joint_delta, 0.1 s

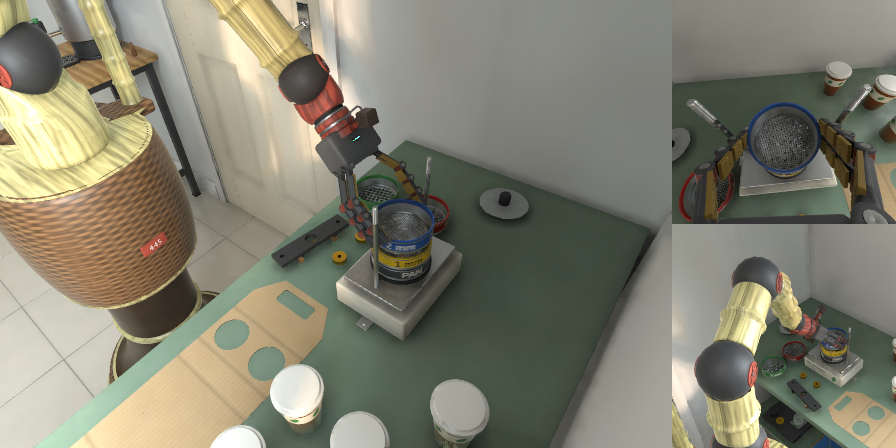R joints -27 6 57 83 77 -24 130, 683 206 170, 71 -9 -70, -13 -99 0, 102. Torso joints 248. Base. Camera 943 -266 675, -47 56 -69, 81 59 -7

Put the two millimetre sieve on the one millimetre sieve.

R500502519486481497520488 B500500500
